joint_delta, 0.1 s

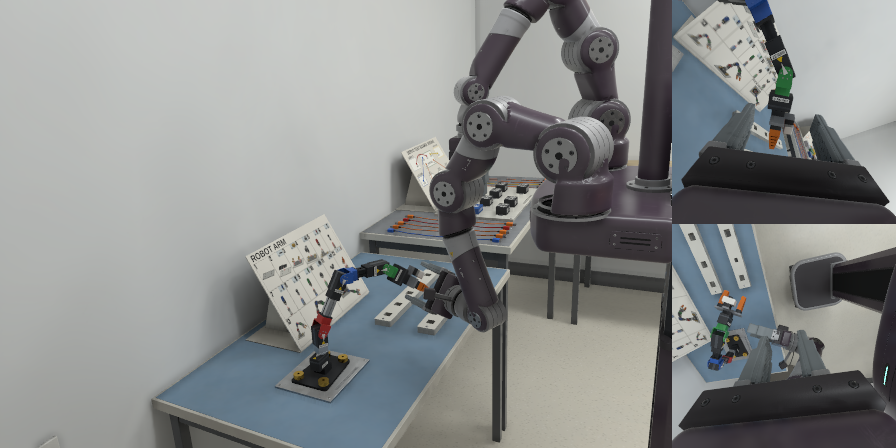R joints -34 11 8 127 0 35 -55, 303 -23 443, -1 0 -100, -100 0 1, 37. L joints -15 74 62 66 -15 -111 -132, 419 38 217, 88 -48 0, -28 -51 81, 78. Torso joints 853. Base. Camera -77 1211 762, 50 -82 -29, -86 -50 -8

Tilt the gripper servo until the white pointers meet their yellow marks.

R500500503499499498501500 L507499521483491496498500 T501 B500500500
